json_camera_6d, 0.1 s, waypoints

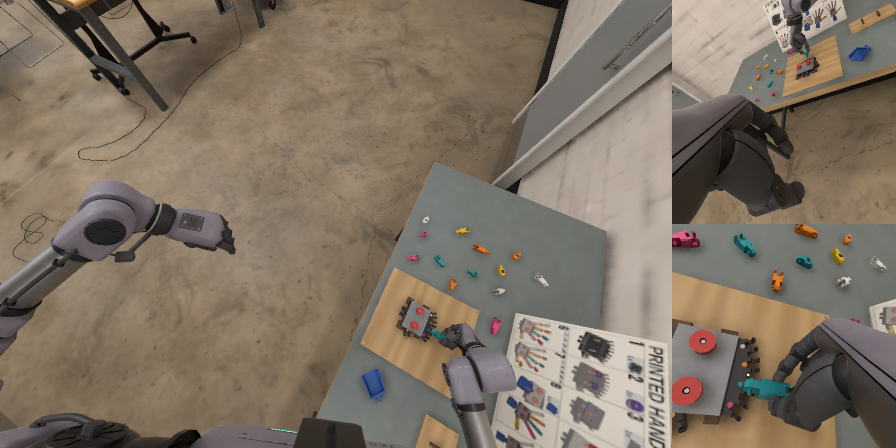R 341 359 704, -33 49 81, 73 -41 55, 4, tips 15 34 124, 22 60 125, 5 45 63, -12 43 56, -28 41 50. L -287 61 565, 0 39 92, -100 -3 1, 19, tips 15 -23 124, 23 -70 125, 5 -43 74, -11 -40 66, -27 -38 59. Base. Camera 843, 0 -39 -92
{"right": {"position": [0.341, 0.359, 0.704], "rotation": [-0.597, -0.770, 0.225, 0.732, -0.408, 0.546], "gripper": 0.004, "thumb": [0.015, 0.034, 0.124], "index": [0.022, 0.060, 0.125], "middle": [0.005, 0.045, 0.063], "ring": [-0.012, 0.043, 0.056], "little": [-0.028, 0.041, 0.050]}, "left": {"position": [-0.287, 0.061, 0.565], "rotation": [-0.027, 0.919, -0.394, -1.000, -0.025, 0.010], "gripper": 0.019, "thumb": [0.015, -0.023, 0.124], "index": [0.023, -0.070, 0.125], "middle": [0.005, -0.043, 0.074], "ring": [-0.011, -0.040, 0.066], "little": [-0.027, -0.038, 0.059]}, "base": [0.000, 0.000, 0.000]}

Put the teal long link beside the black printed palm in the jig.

{"right": {"position": [0.340, 0.362, 0.710], "rotation": [-0.596, -0.771, 0.225, 0.733, -0.408, 0.544], "gripper": 0.000, "thumb": [0.018, 0.047, 0.120], "index": [0.021, 0.048, 0.120], "middle": [0.005, 0.045, 0.063], "ring": [-0.012, 0.043, 0.056], "little": [-0.027, 0.040, 0.051]}, "left": {"position": [-0.288, 0.061, 0.565], "rotation": [-0.017, 0.920, -0.391, -1.000, -0.014, 0.011], "gripper": 0.020, "thumb": [0.015, -0.022, 0.124], "index": [0.023, -0.071, 0.125], "middle": [0.005, -0.043, 0.074], "ring": [-0.011, -0.040, 0.065], "little": [-0.027, -0.038, 0.059]}, "base": [0.000, 0.000, 0.000]}
